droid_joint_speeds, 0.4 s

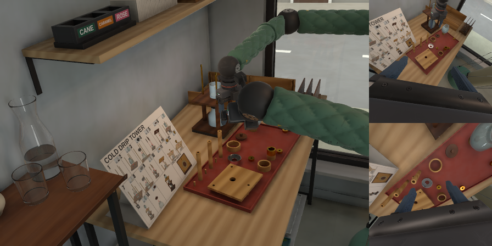R joints 90 20 -97 85 -89 83 -70, 846 40 211, 0 0 -100, -71 -70 0, 75. L joints 91 76 -82 95 134 -72 -62, 760 486 431, 17 -75 -64, -97 -22 0, 110. Torso joints 758. Camera 710 1385 927, 21 -85 -49, -98 -20 -9

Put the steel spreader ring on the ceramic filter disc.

[-0.20, -0.18, -0.10, -0.10, -0.18, -0.19, 0.38, 0.32, 0.00, 0.00, 0.00, 0.00, 0.00, 0.00, 0.00, 0.00, 0.003]
